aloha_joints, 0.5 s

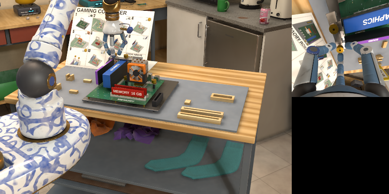R joints -23 43 -1 67 1 70 -136, 587 222 126, 0 0 -100, -93 38 0, 28, tips 0 -22 146, 20 11 146, -19 11 147. Torso joints 569. Base. Camera -476 -910 638, 67 60 -43, 66 -75 -2
[-0.405, 0.742, -0.014, 1.173, 0.014, 1.226, -2.366, 0.20, 0.000, -0.022, 0.146, 0.020, 0.011, 0.146, -0.019, 0.011, 0.147, 0.569, 0.000, 0.000, 0.000]

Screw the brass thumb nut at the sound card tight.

[-0.397, 0.745, -0.001, 1.172, 0.006, 1.226, -2.420, 0.14, 0.000, -0.017, 0.146, 0.016, 0.009, 0.146, -0.015, 0.008, 0.147, 0.569, 0.000, 0.000, 0.000]
